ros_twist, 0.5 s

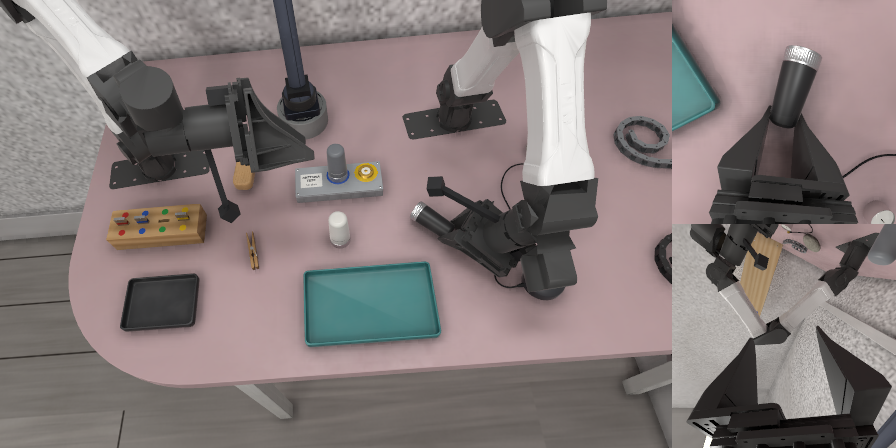R 253 -6 218, -6 99 -12, -82 -12 -55, 75. L 317 214 14, -29 -29 -91, -73 68 2, 31. Camera 668 12 710, -50 2 -87, 15 99 -7

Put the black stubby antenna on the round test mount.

right_twist: {linear: {x: 0.000, y: 0.000, z: 0.000}, angular: {x: 0.00, y: 0.00, z: 0.00}}
right_gripper: {position: 0.075}
left_twist: {linear: {x: -0.001, y: 0.001, z: 0.000}, angular: {x: -0.01, y: 0.01, z: 0.00}}
left_gripper: {position: 0.046}
